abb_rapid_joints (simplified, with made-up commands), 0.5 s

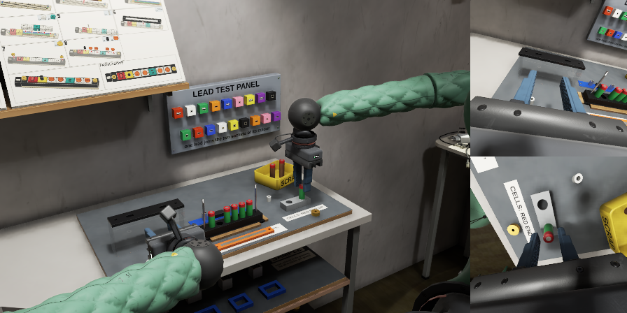R joints 112 53 -110 113 -79 82 -23, 715 -256 75, 0 0 -100, 98 -18 0, 31. L joints 104 63 -114 139 -1 -64 -81, 709 209 122, 97 -18 -17, -18 -98 0, 41. Torso joints 477. Camera -71 626 656, 72 -58 -39, -64 -77 -3
T_ROB_R: MoveAbsJ [111.6,52.9,-110.0,112.7,-79.3,82.4,-22.8], v10, fine, tool0;
T_ROB_R: g_MoveTo 31.4;
T_ROB_L: MoveAbsJ [103.6,62.7,-114.5,139.2,-0.8,-64.2,-80.6], v10, fine, tool0;
T_ROB_L: g_MoveTo 41.4;
Set_torso [476.6];

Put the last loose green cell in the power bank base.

T_ROB_R: MoveAbsJ [111.3,52.8,-110.5,112.7,-79.4,81.8,-22.8], v20, fine, tool0;
T_ROB_R: g_MoveTo 13.4;
T_ROB_L: MoveAbsJ [103.5,62.7,-114.5,139.2,-0.9,-64.3,-80.6], v10, fine, tool0;
